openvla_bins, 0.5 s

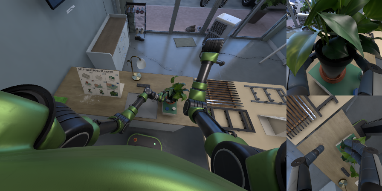R 438 -147 696, 11 69 72, -64 60 -47, 52, tips 0 -35 145, 12 34 147, -12 34 147. L 259 -5 875, 90 -19 40, 37 82 -44, 78, tips 0 49 145, 12 -47 146, -12 -44 146. Base. Head 11 62. Camera 955, 0 -47 -88

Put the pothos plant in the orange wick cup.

128 128 128 128 128 128 105 128 128 128 128 128 128 128 128 128 128 130 131 128 128 128 128 128 128 128 128 128 128 128 128 128 128 128 128 128 128
